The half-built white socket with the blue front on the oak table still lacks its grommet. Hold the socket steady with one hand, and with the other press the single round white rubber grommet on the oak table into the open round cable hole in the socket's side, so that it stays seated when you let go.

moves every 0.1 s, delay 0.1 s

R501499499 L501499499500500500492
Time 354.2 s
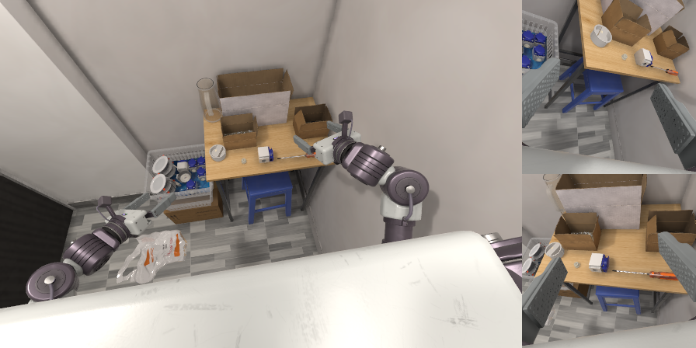C561 R539634362466549580590493543104e572635255 L422665323534545582591462484104e415627205

L503499502500500501500
L507499507499500502485
L516498517497501503500
R500500499 L526496527495502505492
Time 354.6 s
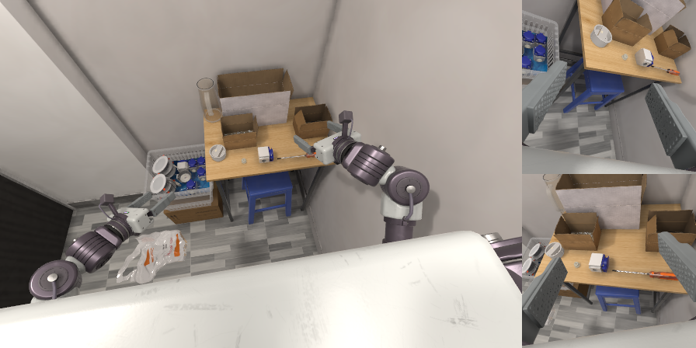C561 R539634362466549580590493543104e572635255 L424665326533547582592464484088e415628208

L534495536494502507500
L537495540493502508489
L537495541493502509500e514511552
L538494541493502509489e517509556
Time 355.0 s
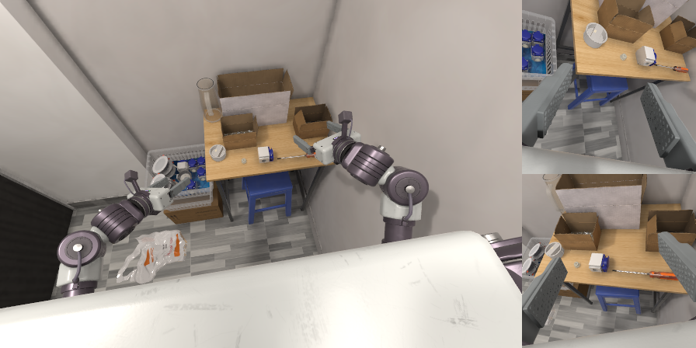C561 R539634362466549580590493543104e572635255 L437663340530557576594471484073e418632224

L539494541493502509500e520506558
L538494540493502508489e520501559
L537494541493502508500e522497560
L537494541492502509489e523493560
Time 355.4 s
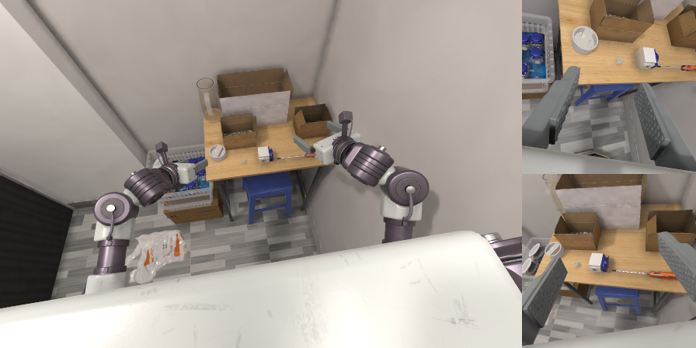C561 R539634362466549580590493543104e572635255 L451662356525567570597480484057e426634246

L537494540493502509500e523489559
L538493541493502509489e523485559
L538494540493502508500e522480558
L537493541493502508500e522474558
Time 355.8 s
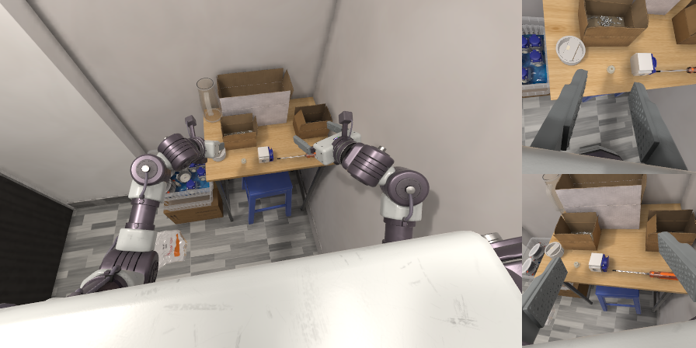C561 R539634362466549580590493543104e572635254 L466660372519576562598490483042e434628267

L535493539493502508500e523470556
L534493538493502508500
L528494530495501507500
L520495521497501505500
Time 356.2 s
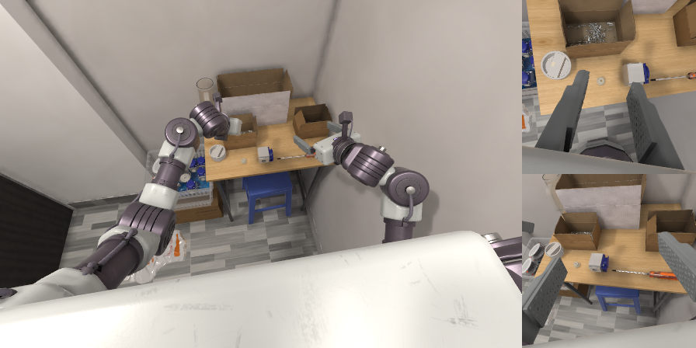C561 R539634362466549580590493543104e572635254 L478658387512583555598498481042e443616287

L510498510
L503498503499500500500
hold
hold
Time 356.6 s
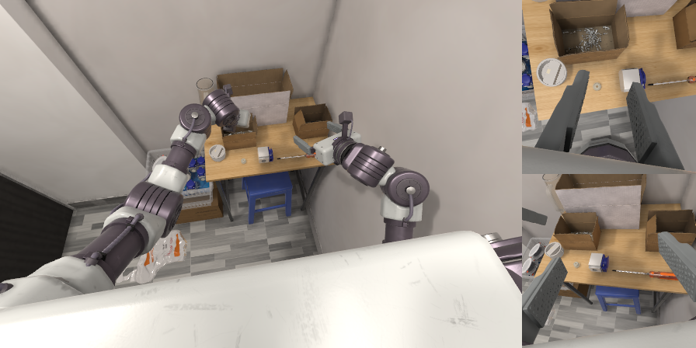C561 R539634361466549580590493543104e572635254 L481657390510584553598500480042e445613291

L499499499
hold
hold
L499498498
hold
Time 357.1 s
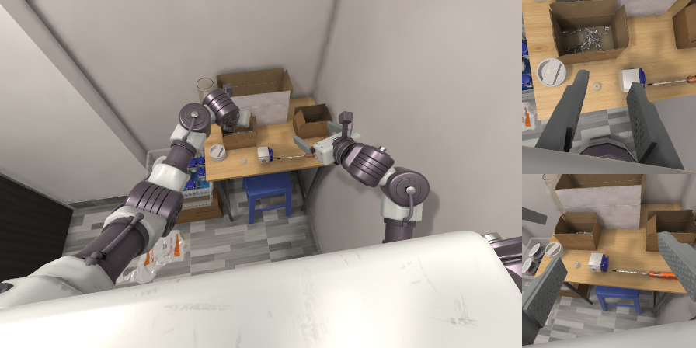C561 R539634362466549580590493543104e572635254 L481657390511584553598500480042e445613291

hold
hold
hold
R499502499e499503502 L499502498e501503501
R499507499e499508502 L499507498e501508501
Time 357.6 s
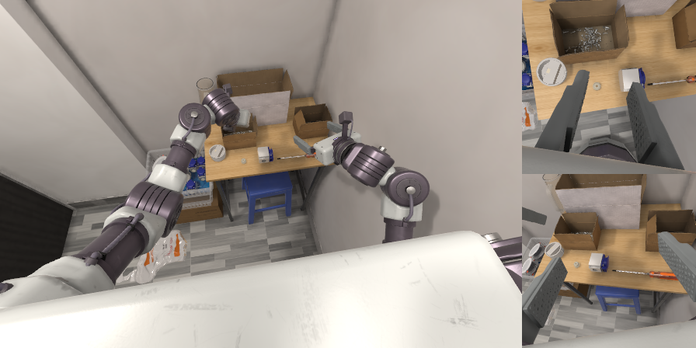C561 R539634362466549580590493543104e572635254 L481657390511584553598500480042e445613291

R499513499e499515502 L499514498e500514501
R499519499e499520502 L499518499e500518502
R500524499e497524500 L499524499e500522501
R499528499e494525497 L499528499e499523501
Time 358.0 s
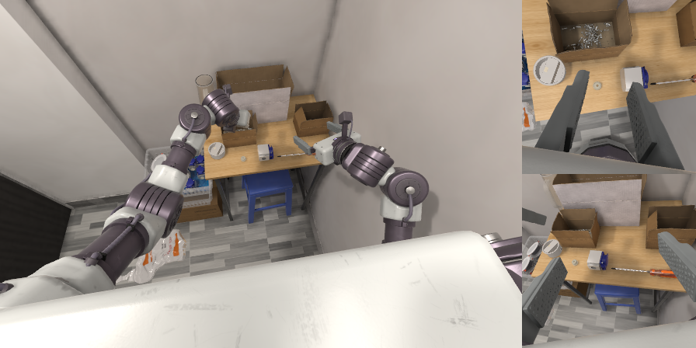C561 R539635362466549580590493543104e571635254 L481658390511584553598500480042e445613291

R500527498e495525498 L500527499e499523501
R499525498e497524500 L499525499e499522501
R499521498e500523502 L499521499e500522502
R499522499e500523502 L499522498e500522501
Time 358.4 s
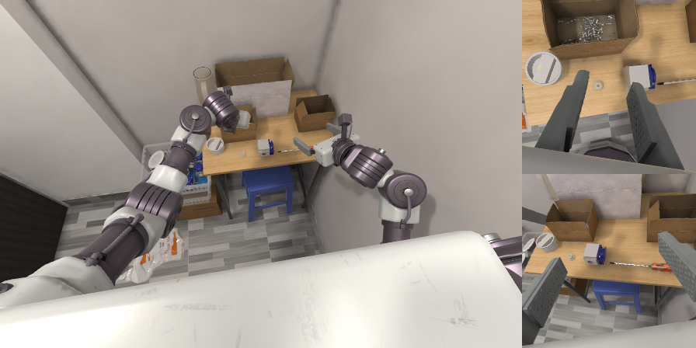C561 R539636362466549580590493543104e570636252 L481659390511584553598500480042e445613291

R500522499e499523502 L499522499e500522501
R500522499e499523502 L499522499e500522501
R499523499e498524502 L499523499e500522501
R499522499e500523502 L500521498e500522501
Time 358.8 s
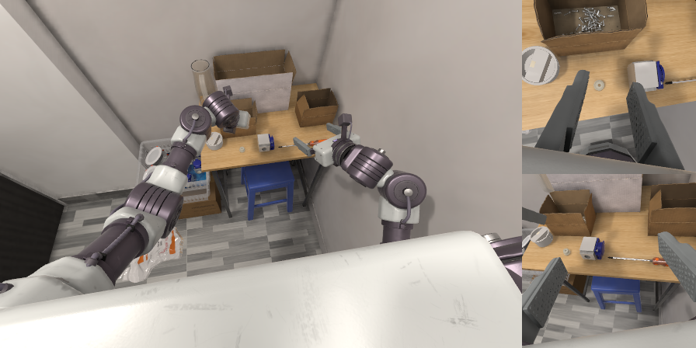C561 R539636362466549580590493543104e570635252 L481659390511584553598500480042e445612291

R499523499e499524502 L500523498e500522501
R500521499e501523503 L499522499e500522502
R499521499e500523502 L499522499e500522502
R499521499e500523502 L499521499e500522501
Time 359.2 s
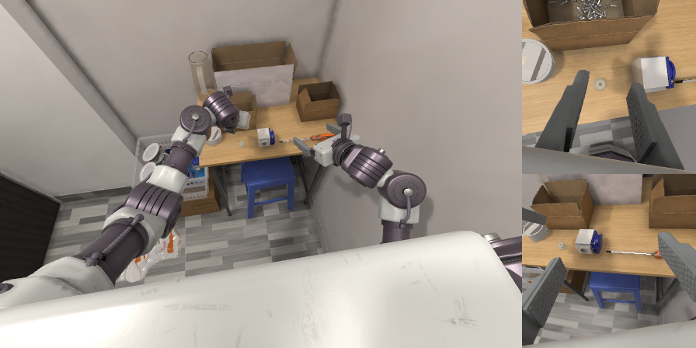C561 R539636362466549580590493543104e571636253 L481659390511584553598500480042e445613291

R499522498e499524502 L500522498e500522501
R500522499e499524502 L499522499e500522501
R500522499e499523502 L499521499e500522502
R499522499e500523502 L499522499e500522501
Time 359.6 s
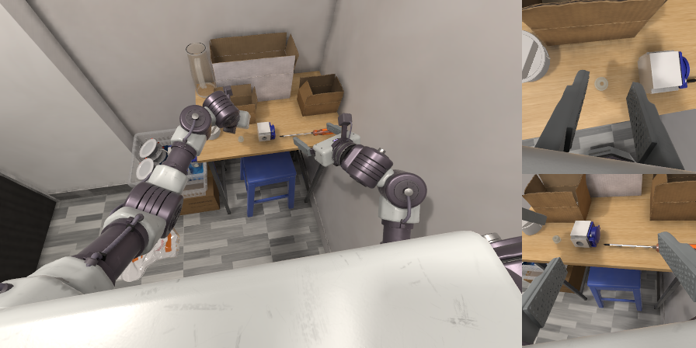C561 R539636362466549580590493543104e570636253 L481659390511584553598500480042e445613291

R499522499e500524502 L500522499e500522501
R499521499e501524503 L500521499e501523501
R500516499e505522507 L499516499e502522502
R499510499e504516506 L500510499e501516501
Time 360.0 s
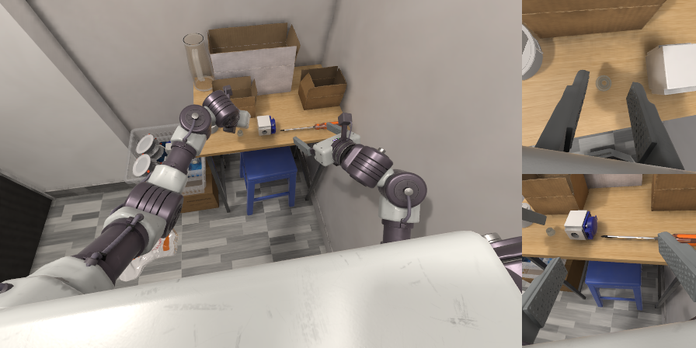C561 R539635362466549580590493543104e571636253 L481658390511584553598500480042e445613291

R500504499 L500504499
hold
hold
hold
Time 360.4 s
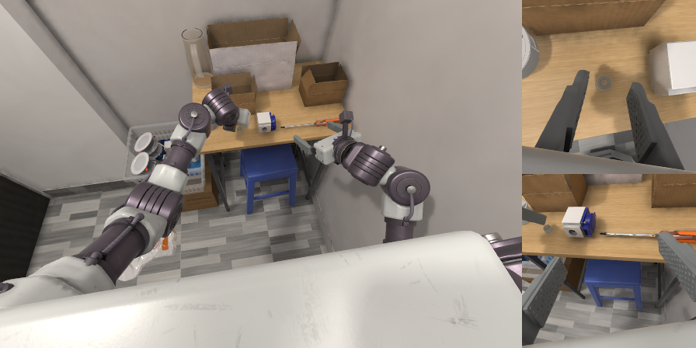C561 R539634362466549580590493543104e572635254 L481657390511584553598500480042e445613291

hold
L499504501500500500494
L499509503500500500488
L500516505
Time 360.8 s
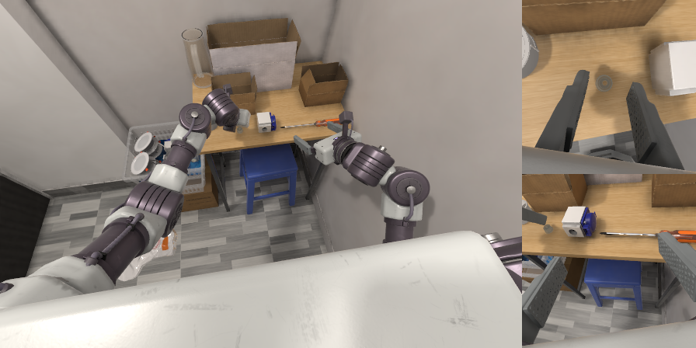C561 R539634362466549580590493543104e572635254 L481659391511584553598500480037e445613292

L500520507
R499499499 L500519507
L499514506501500500500
L499510503
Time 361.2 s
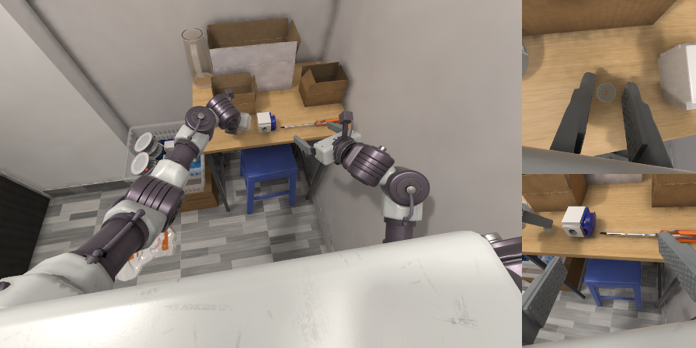C561 R539634362466549580590493543104e572635254 L481665393510584553598500480030e445611293

L499506500
L499502500
hold
hold
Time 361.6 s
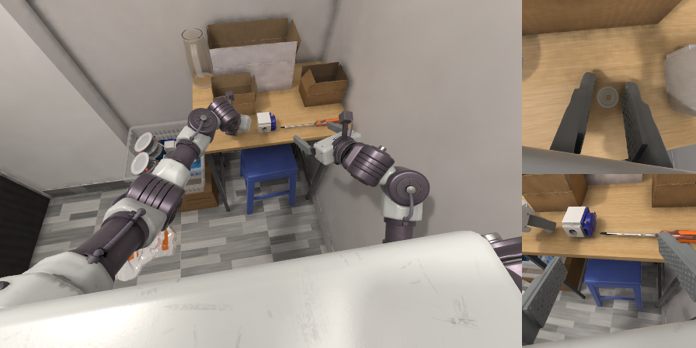C561 R539634362466549580590493543104e572635254 L481668394510584553598500480030e446610294

L500499499500501500470
hold
hold
hold
hold
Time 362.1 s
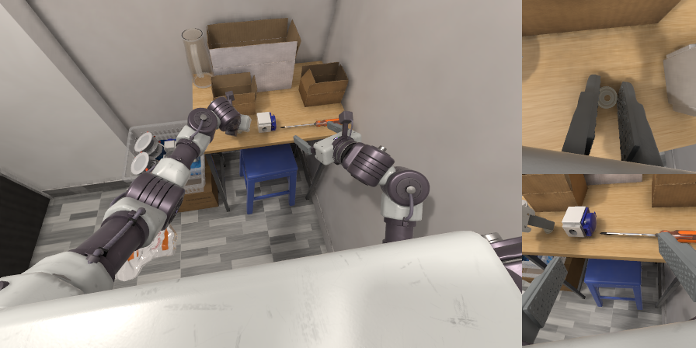C561 R539634362466549580590493543104e572635254 L481668394511584553598500480018e446610294

hold
hold
hold
R495499500501499502493 L499492497
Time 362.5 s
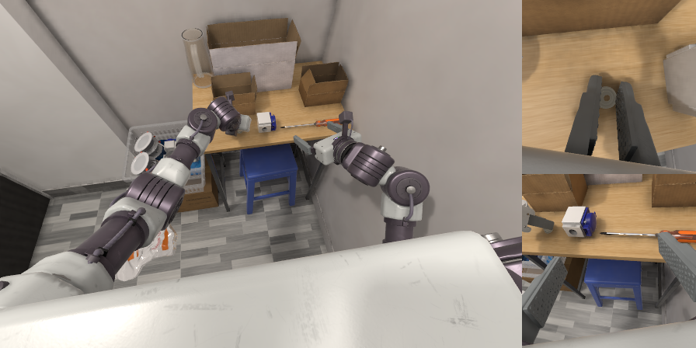C561 R539634362466549580590493543104e572635254 L481668394511584553598500480017e446610294

R491498502503498504486 L500483495
R483497505506496508500 L501469492499499498500
R477496507508494512485 L502460490496498496500e510501500
R473496509510492515500 L503461490492496492500
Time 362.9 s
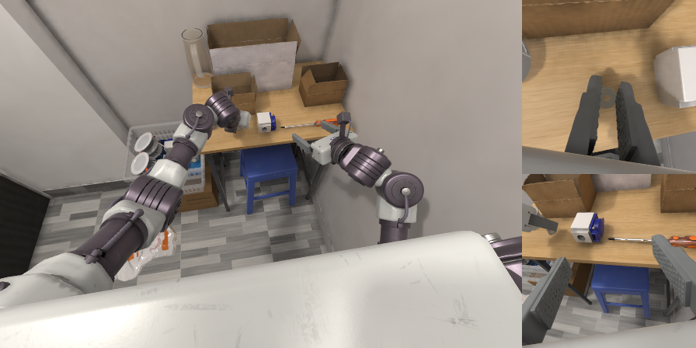C561 R534634364458541581588499547084e567636252 L482658392512584552598498481017e446611293

R472495510511492516492 L504470491488494489500
R472495510511492516500 L505478492486493487500
R471494509510492516490 L505481492486494486500
R471494509510492516500e482501509 L505481492486494486500
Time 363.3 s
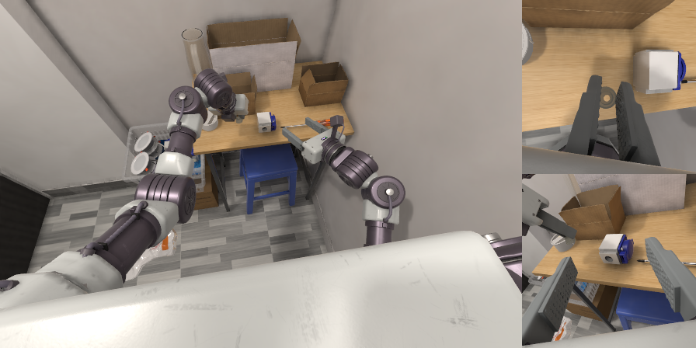C561 R523632368442519579582510557072e561637252 L483648389522589540597480490017e455607297

R472494508511492516490e483500512 L505480492486494486500
R472494508511492516500 L506480492486494486500
R473494508511492516491 L506480492486494487500
R473494508510492516500e496497522 L506479492486494487500
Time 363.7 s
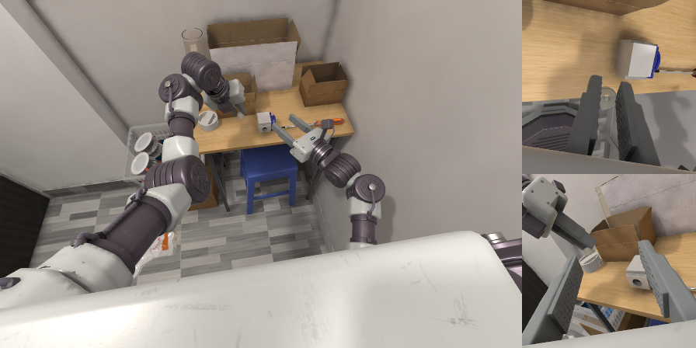C561 R513630371433495574572518567057e555637257 L485641387536589526592461503017e461599302

R473494507510492516491e502496525 L505479493486494487500
R474494507510492516500e507494529 L505479493486494486500e497475515
R474495506511492516492e507492534 L505478493486494487500e492475515
R475495507511492516500e506489540 L505478493487494487500e489476514
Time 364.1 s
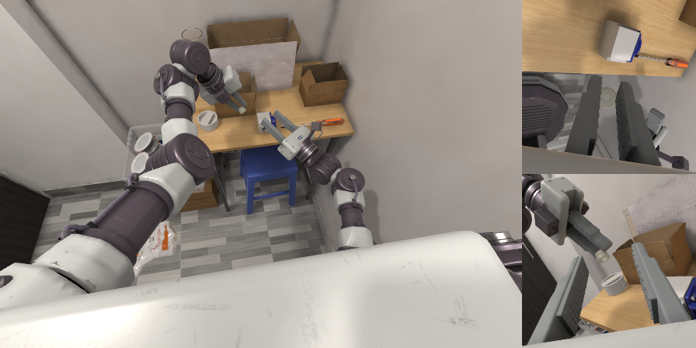C561 R502629374429471564560522577044e557635267 L487634385551585513583448519017e462590307

R475495506510492516500e503486545 L504480493488494488500e487479512
R476494506510492515500e501481551 L503483494491496490500e486484510
R478495505509493514500e497477553 L502488495494497493500e488488507
R484496504507495511500e494478545 L501493496497499497500e491493504
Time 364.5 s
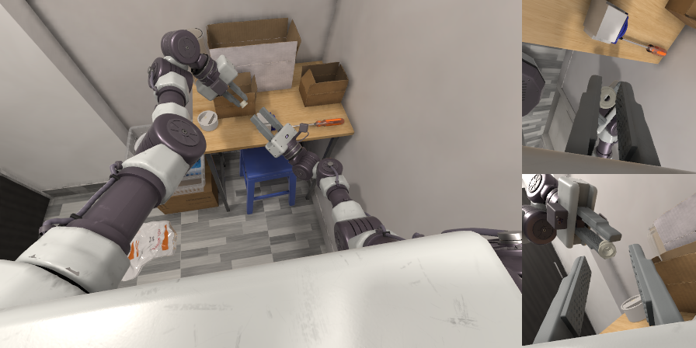C561 R494627377431449552547523585042e557629284 L489628383561579506574441531017e459584310

R490497502505496507500e493482533 Le494497502
R495497500
R498497499501499501500
R499498498
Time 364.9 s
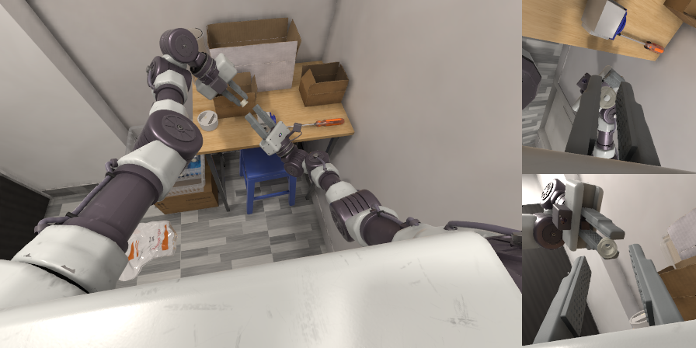C561 R491626378433442547543522588042e556625292 L489627383561579505574440532017e459584310

hold
hold
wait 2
R499497497 L499499497
hold
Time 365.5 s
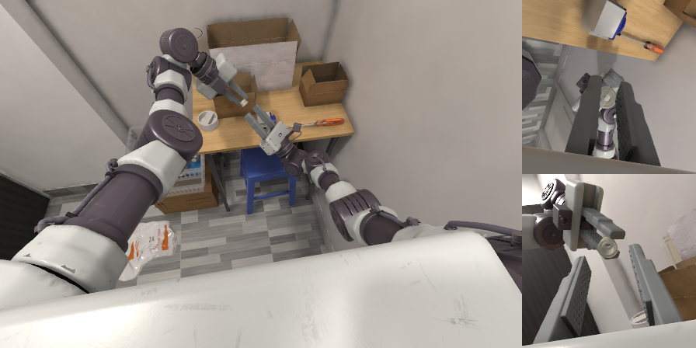C561 R491626378433442547543522588042e556625292 L489627383561579506574440532017e459584310

hold
L499498497
hold
hold
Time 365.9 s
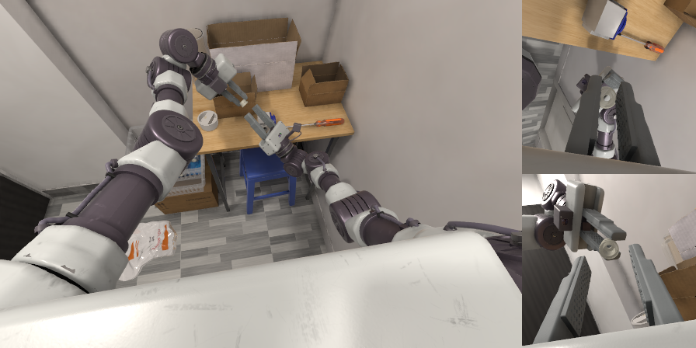C561 R491626378433442547543522588042e555625291 L489627383561579506574440532017e459584310

R498497500500500500496
R496495501500500500492
R493493503
R490491505501500500496e496497505
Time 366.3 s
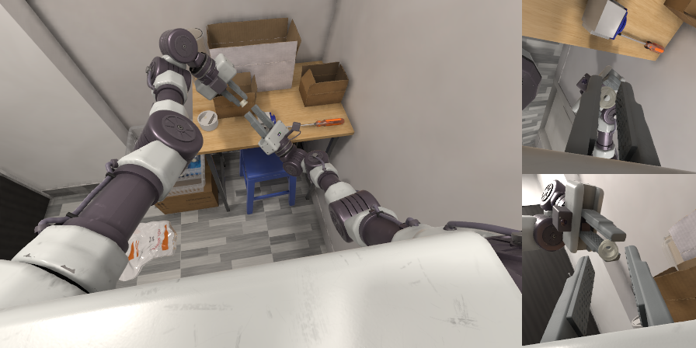C561 R490625378433442547543522588034e555625292 L489627383561579506574440532017e459584310

R490491505
R491491504
R495494503
R496495501
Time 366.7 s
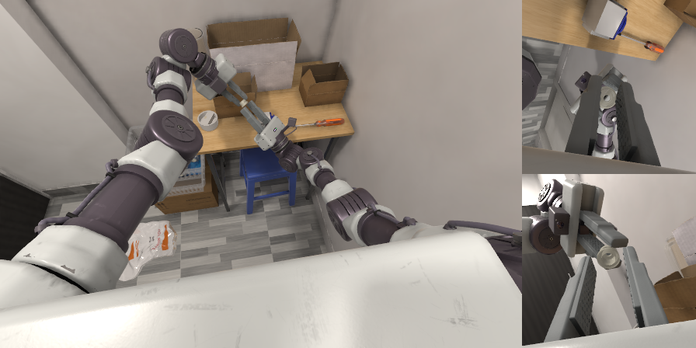C561 R486622381433442546542521588030e554625293 L489627383561579506574440532017e459584310

hold
hold
R500499499
R500499499500500500469
hold
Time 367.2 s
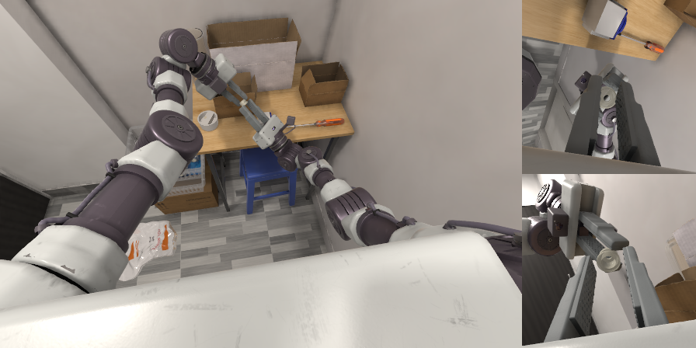C561 R486622381433442547543521588030e553624293 L489627383561579506574440532017e459584310

hold
hold
hold
hold
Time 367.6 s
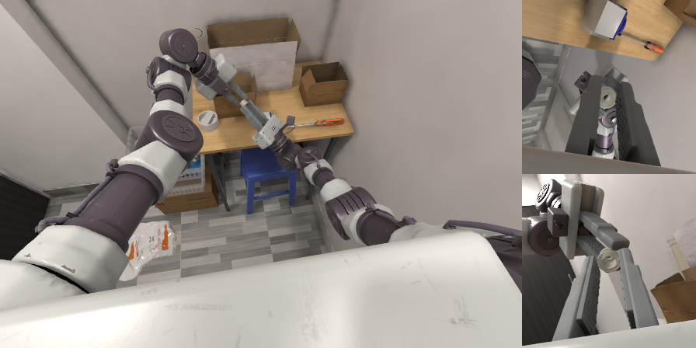C561 R486622381433442546542521588022e553624293 L489627383561579506574440532017e459584310

hold
hold
L499498497500500500511
hold
hold
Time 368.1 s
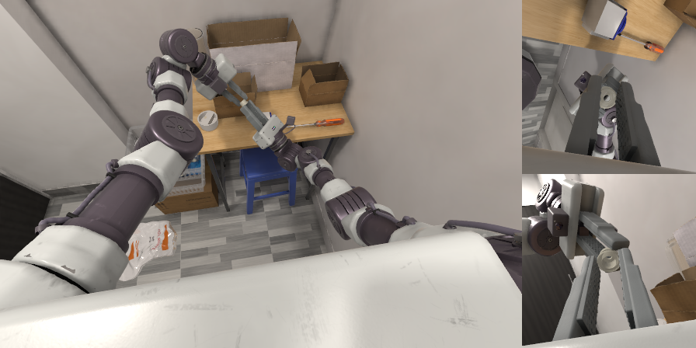C561 R486622381433442546542521588021e553624293 L489627383561579506574441532019e459584310

hold
hold
hold
L497496499
L493492501e484491505
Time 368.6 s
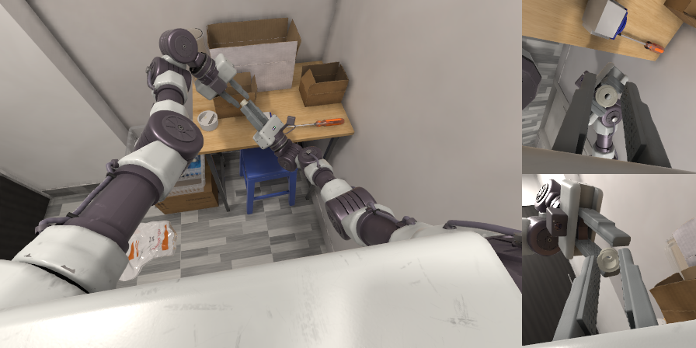C561 R486622381433442547543522588021e553624293 L489627383561579506574441532028e459584310

L488488505501500501509e479486508
L486486509504500505500e478484508
R500500498499501499500 L491493509507500509517e489492504
R502503497499503498500 L503504505509500513500e503504498
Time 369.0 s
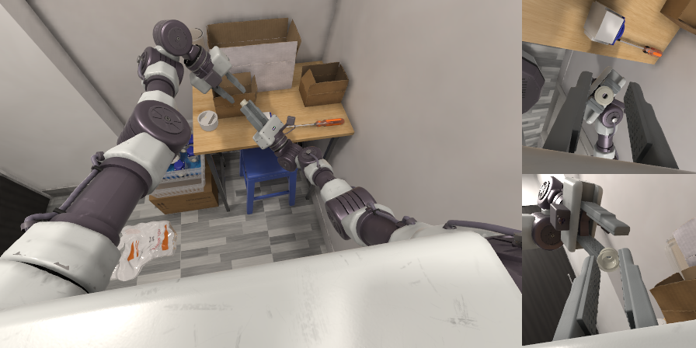C561 R486622381433442547543522588021e554625292 L485623386556582509577444530044e453579313

R504508496497507496500e504511480 L513514501510500515511e515517492
R507514495495511493500e506517468 L518518499511500516500
R510519494493514491500e507519460 L518518499512501516514
R512522493492516490500e506517459 L518517499512501516500
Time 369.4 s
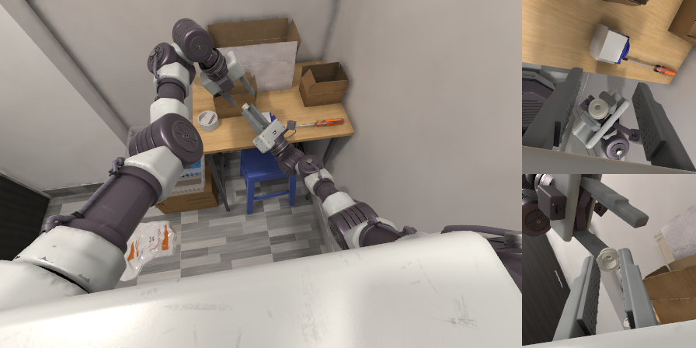C561 R488627380435451558555522581021e555631281 L490630387539590521588457523060e460587309

R512523493492517490500e506514462 L518517500512500516514
R512524493492517490500e505511465 L518517501512500516500
R512523493493517490500e501509469 L518517501512500516514
R512523492492517489500e500507471 L518516501512501516500
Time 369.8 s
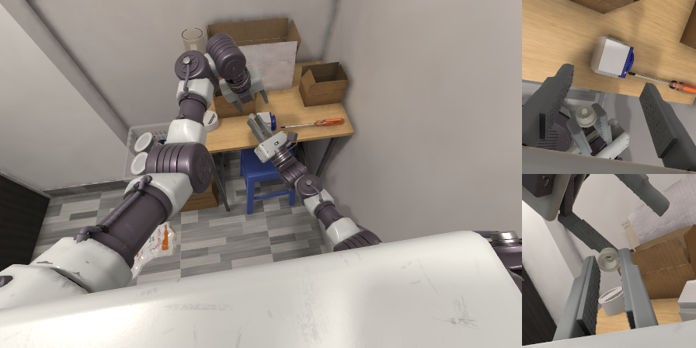C561 R493636378444465575574521564021e558635268 L497636389519592535595474517078e462596304

R513523492492518489500e498505474 L518516500512501516514
R513523492492517489500e497504478 L517515500512501516500
R513523492493517490500e496503483 L516519503511500515500
R513524491492517490500e496502487 L513525509510500513500
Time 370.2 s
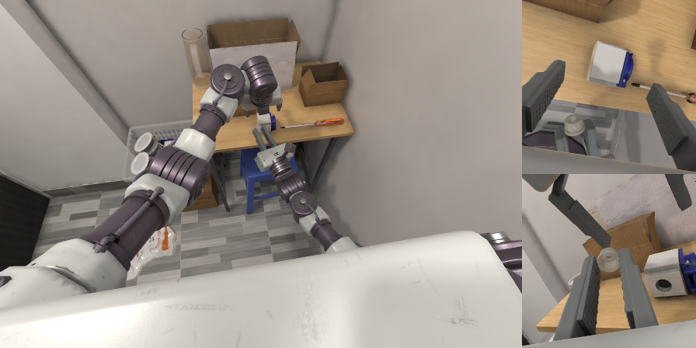C561 R498645375459481589588515544021e558637258 L504643390500588548599492514092e461598303

R514523491492517489500e496501491 L507527513507500509500
R514523491492517489500e494501494 L501522513
R513523496493516490500e488501502 L498513509
R509523506494515491500e482499513
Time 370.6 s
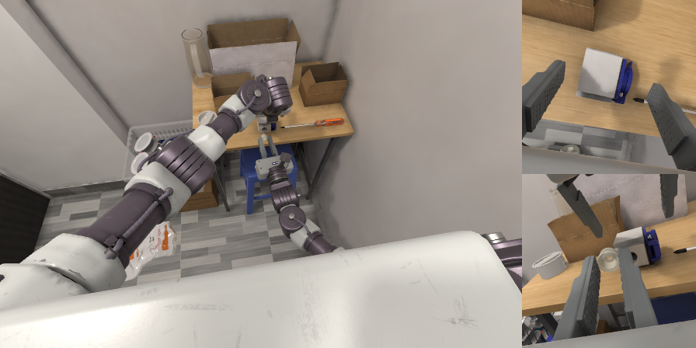C561 R503654373475493597596507526021e557637255 L506652394493584553599500514092e463594305

R505518517495511493500e480497524
R500513525497506496500e484495531
R499508524e489495529
R498504517e493496521
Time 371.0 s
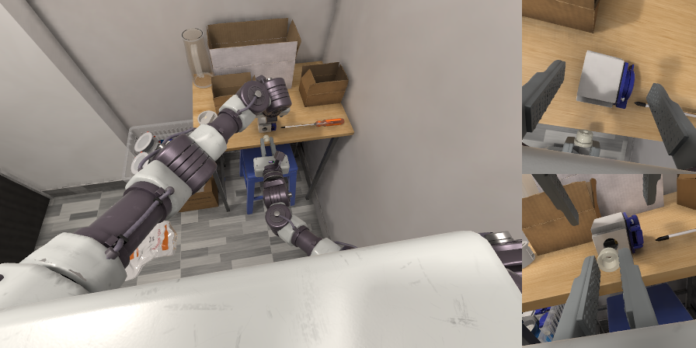C561 R505661379487500599599500513021e551637262 L506652395493584553599499514092e464593305

R499501508
R499499502
hold
hold
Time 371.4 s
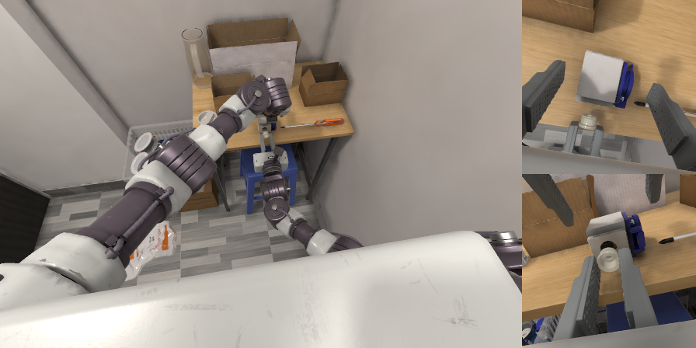C561 R504661383487500599599500513021e549635267 L506652394493584553599499514092e464593305

hold
hold
L500499499
L501499499
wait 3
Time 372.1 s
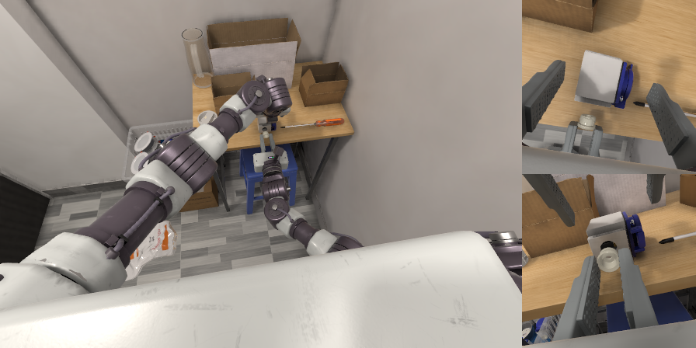C561 R504661383487500599599500513021e549635267 L506652395493584553599499513092e464593305

R499499500 L499502499
R499499502 L498507500501500500497
R499499504 L498516502
R498499506 L498522503501500500493
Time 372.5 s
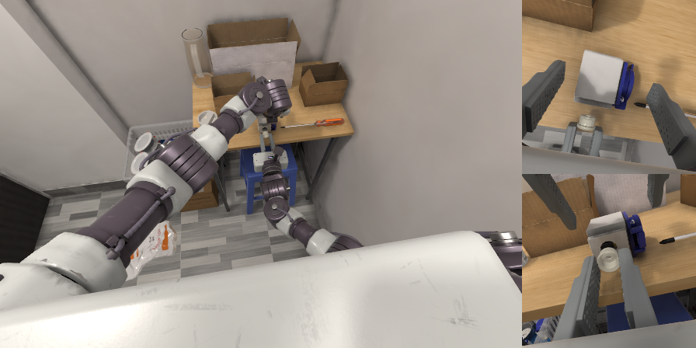C561 R504661384487500599599500513021e549635268 L506655395493584554599499513089e465593305

R498499505 L498522503500500501500
R499499503 L498518502500500501494
L499511501
L498507500
